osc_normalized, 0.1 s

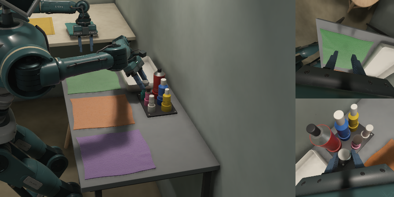R 562 -11 79, 38 -38 -84, -70 -71 1, 40. L 416 371 120, -5 -25 -97, 98 -17 -1, 42. Base. Camera -115 -1473 947, 37 78 -50, 91 -42 2

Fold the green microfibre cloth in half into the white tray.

[-0.038, 0.034, 0.053, 0.033, 0.033, -0.053, 0.27, 0.000, 0.000, -0.020, 0.000, 0.000, 0.000, 0.24, 0.000, 0.000, 0.000]
